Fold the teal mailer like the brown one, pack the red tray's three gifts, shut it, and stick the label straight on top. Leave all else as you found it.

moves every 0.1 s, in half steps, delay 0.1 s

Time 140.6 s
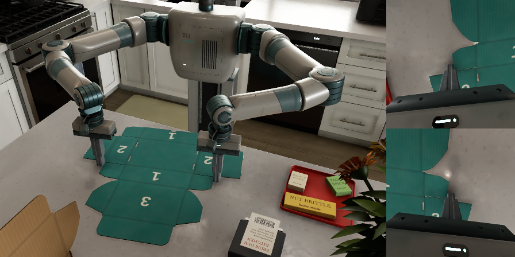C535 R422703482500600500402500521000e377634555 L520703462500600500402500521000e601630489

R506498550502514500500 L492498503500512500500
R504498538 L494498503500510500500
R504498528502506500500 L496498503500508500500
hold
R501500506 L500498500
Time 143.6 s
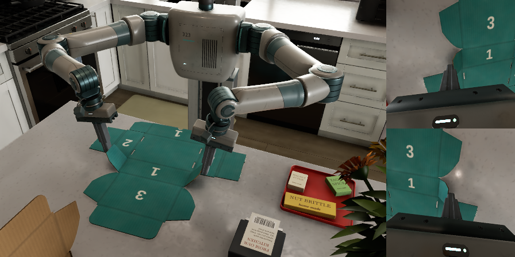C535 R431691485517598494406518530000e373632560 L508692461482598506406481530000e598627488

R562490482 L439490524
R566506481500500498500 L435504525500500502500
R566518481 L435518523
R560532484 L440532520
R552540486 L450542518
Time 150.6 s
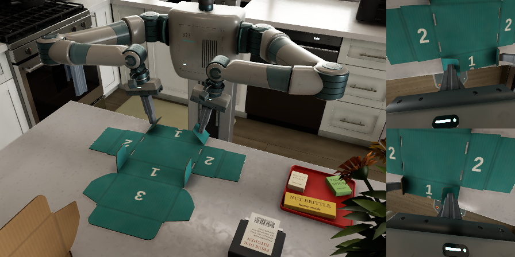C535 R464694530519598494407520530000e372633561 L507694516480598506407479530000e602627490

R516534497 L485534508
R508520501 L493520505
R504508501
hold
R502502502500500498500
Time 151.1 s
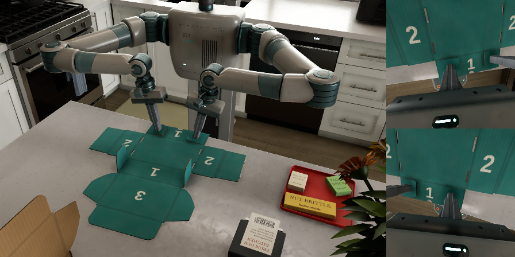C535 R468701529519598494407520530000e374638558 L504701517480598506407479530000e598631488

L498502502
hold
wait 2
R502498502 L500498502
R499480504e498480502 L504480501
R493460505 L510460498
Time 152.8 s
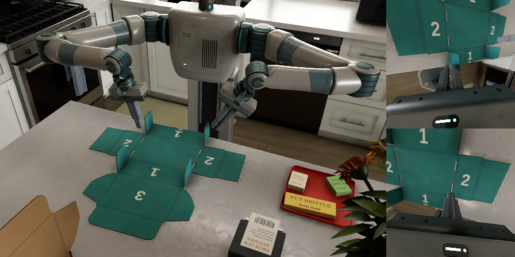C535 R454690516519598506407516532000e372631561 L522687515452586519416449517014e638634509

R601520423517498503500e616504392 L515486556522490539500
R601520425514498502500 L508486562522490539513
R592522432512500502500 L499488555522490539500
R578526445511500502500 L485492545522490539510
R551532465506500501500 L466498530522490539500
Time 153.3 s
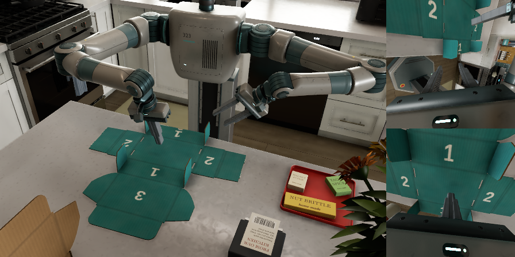C535 R474694499517597519406510532000e396632539 L526685526429564527433426501052e656640528

R526538484 L452502518522490537508
R505542495 L442504507522490537500
R498540500 L441506501520490535500e481546483
R498528502 L460506500514492524500
L478504500508496513500
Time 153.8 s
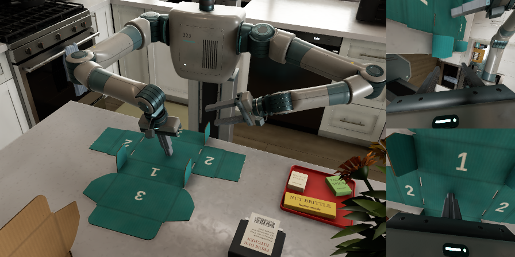C535 R480702494517596522406509532000e404637534 L516685530412537530457411484070e657648530

R500518502
hold
hold
hold
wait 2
L498496502
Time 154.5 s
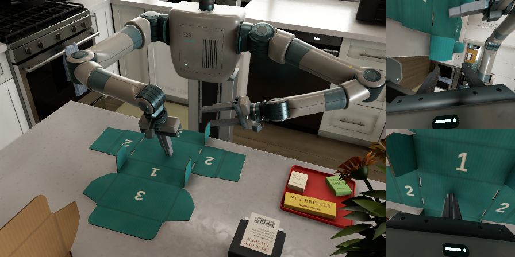C535 R480702494516596522406509532000e404637534 L514686529410531530462410480070e656650529

hold
hold
hold
L496498486
L492498475
L489496469
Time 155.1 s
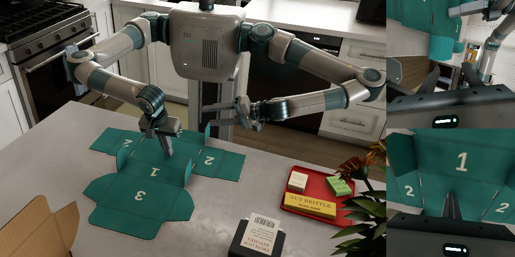C535 R480702494516596522406509532000e404637534 L514685529410531530462410480070e655650529

L490492473
L492484475
L492476473
L489472467500498500500
L486472464504496499500
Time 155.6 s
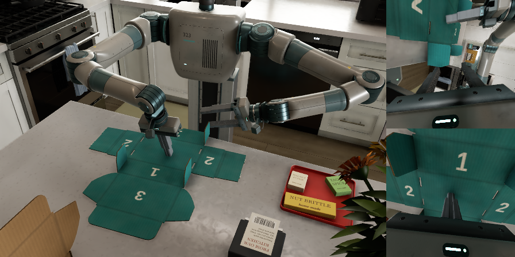C535 R480702494516596522406509532000e404637534 L512683524410531530462410479070e653651526

L484474454517492495500
L481478446531486489500
L480482440540484485500
L478488439542482485500
L478492439542480485500
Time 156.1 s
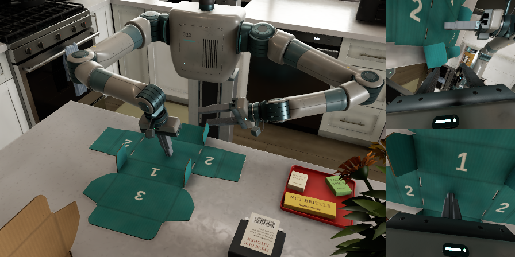C535 R480702494516596521406509532000e405637534 L509677516410531532459417463070e650649522

L478498441542480485500e475488472
L479504443544480485500e475486472
L481508444544480485500e475488474
L482512448544480483500
R496516503 L482514452542482483500
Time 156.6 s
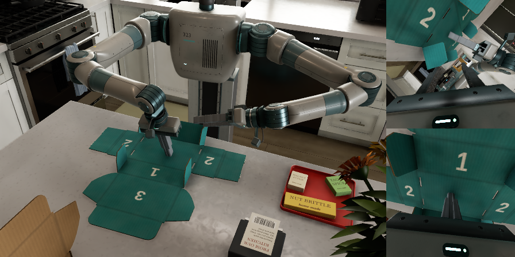C535 R480702494516596522406509532000e404637534 L506676505410530531457441432070e644647515

R478498503504500499500 L483516458540482485500
R456480505508500499516 L486518462538484486500
R421464513514500500500 L487518468534486486500
R400454520520498499528 L488518476528488487500
R385454529526498498500 L492512485519490493500
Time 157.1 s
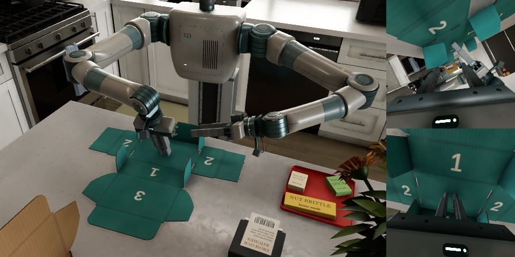C535 R474700494517595526406508533016e401636536 L503678495410530531460470413070e640646511

R381460527528498498511e461486524
R388472512528498498500e480474513 Le498502498
R401488490526498498500e506468497 L498504500
R427508459522498498500e548470468
R446520432518498501500e585486450
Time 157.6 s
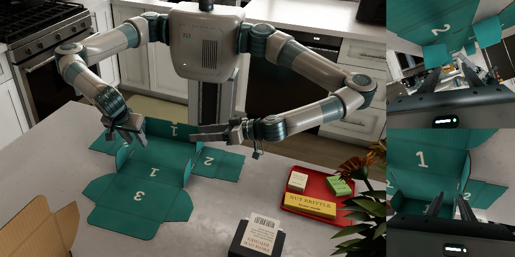C535 R450692497518588544405503532046e394632540 L502679494409530530463479409070e639646510

R464526425512498502500e604504439
R474526427511498502500
R480524440506498501500 L500504502498500498500
R487518459504498501500
R491510481
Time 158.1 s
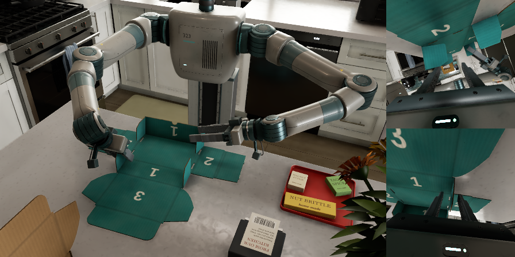C535 R442697482518582554405500532046e413632530 L502680493409530530463479409070e639646510

R497504494
hold
hold
hold
hold
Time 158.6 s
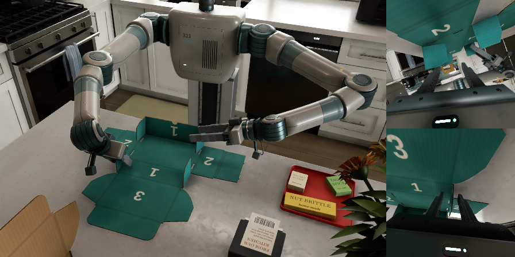C535 R441698479517582555405500531046e419634527 L502680494410530530463479409070e639646510

hold
R497500505
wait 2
R495498507500502498460
R495498507500502498460
R495498507500502498469 L498504500
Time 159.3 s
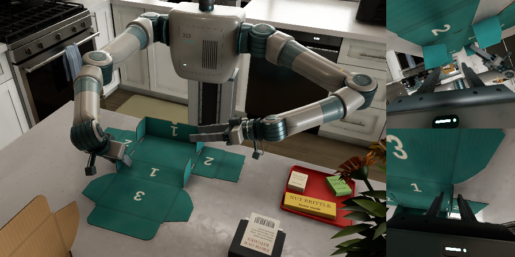C535 R441699479518582554405500531031e419634527 L502680493410530530463479409070e639646510

R499498504498500500500
R499496504488500504500
R499492506477500508500 L498506500
R500488510463500512500
R500486512456500515500 L496506501
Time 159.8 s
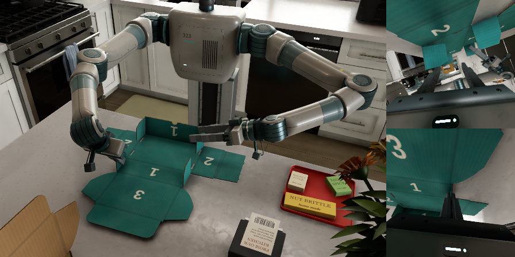C535 R440698480517585550405500532002e412632530 L502680493410530530463479409070e638646510

R500486514450500516500
R503486516444500517500 L498506500
R503488518442500519500
R503488520440500520500
R503492520440498520500
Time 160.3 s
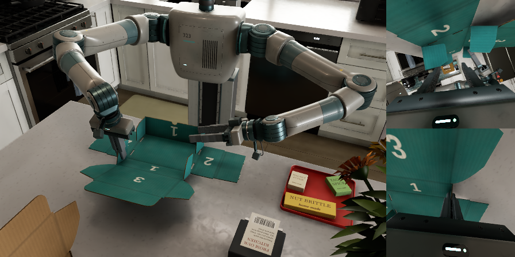C535 R441695482505599515405500533002e391620543 L502680493410530530463479409070e638646510

R505494519440498520500
R505496519442498519500
R505498519442498519500e473482531
R503500522444498519500
R503502522442500519500 L498508502498500498508
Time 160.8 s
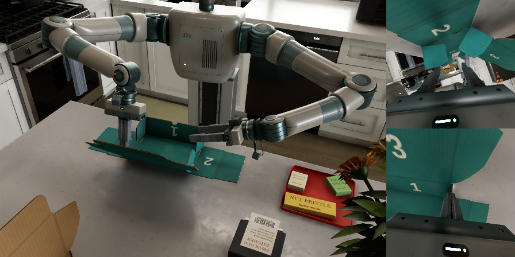C535 R442693486490595471405500533002e381613554 L502679493409530530463479409070e638646510

R504506524444500519500 L498508498502500498500
R505508521444500519500 L495514493505498495500
R505508519446500519500 L494518487511496494500
R505510517452500518500 L494524485517494491500
R504508514463500512500 L493528483521492491500
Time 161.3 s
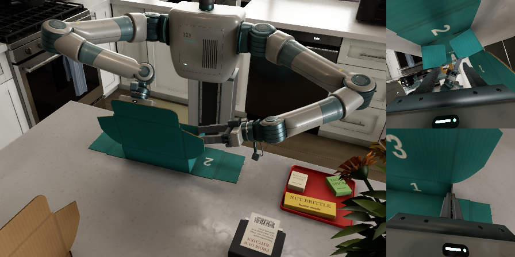C535 R443693491477571433405500532002e380618553 L501680491410530530464483408077e637646509

R503506506 L494532485525490490500
L496534486521492491500
R500504500500498500522 L497532494515494492500
L500528500507498493500
hold
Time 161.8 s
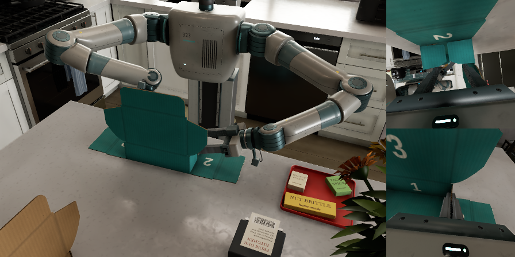C535 R444694492474557423405500532017e383625550 L500683487409529530468501405077e634647507

hold
hold
R500482502510502496500
R501454506523502492500 L502524502503498493487
R502430512535500488500
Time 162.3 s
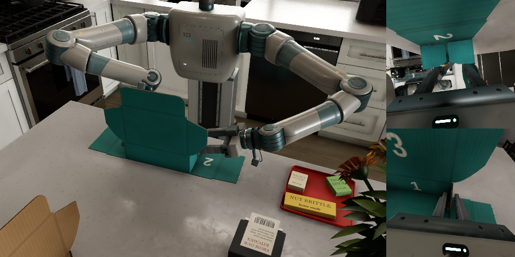C535 R444694493474558423405500532024e383625550 L500683487409529530469501405077e634647507

R501420518541500487500
R485432535540500485500e467412562 L501522506501500494500
R462454551540500485497
R435482561540500485500
R416504560540500485494
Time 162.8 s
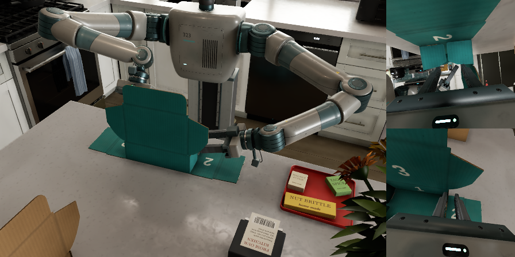C535 R442680498480579442405500532021e377606561 L500684487409528530469501405064e634648507

R406520545540500485500
R401532528540500485494
R401538512542500485500
R399542504542500485500e473526537
R401542502542500487500e485522519
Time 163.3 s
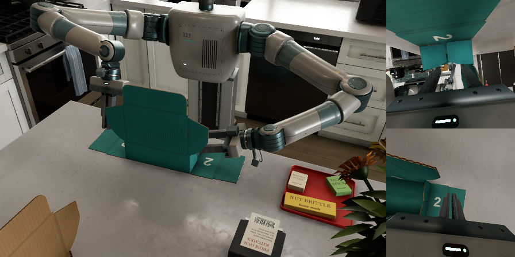C535 R422684506490594468405501532008e363609579 L500684487409529530470501405064e635648507

R399542502542500487492
R415548501537500490500
R436560502527500492500
R464566502517500495500
R484562501
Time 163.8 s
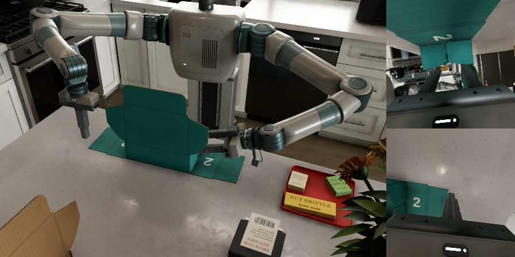C535 R403694506499600497405501532000e361615581 L500684487409529529470501405064e635648507

R496546499
R500526500
hold
hold
hold
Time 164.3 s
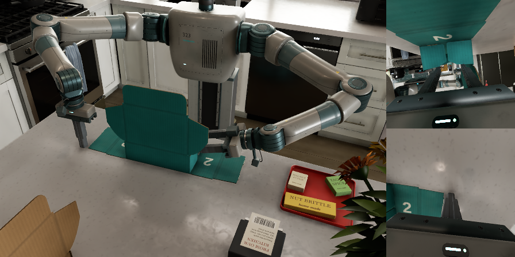C535 R401703506500600500405500532000e361620580 L500684487409529529470501405064e635648507

R502502500
R512502496
R521502493
R525502492
R519500495
R512492496
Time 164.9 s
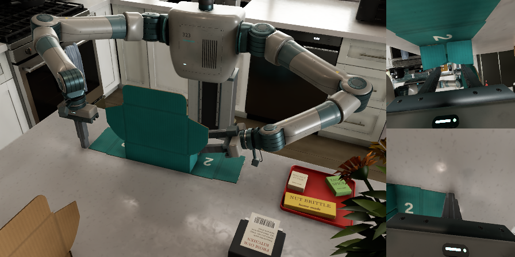C535 R403703506500600500405500533000e362620578 L500684487409529529470501405064e635648507

R510484498e504486497
R512470496496500490500
R515458495493500483500
R521454495489500471500
R527454492486500462500
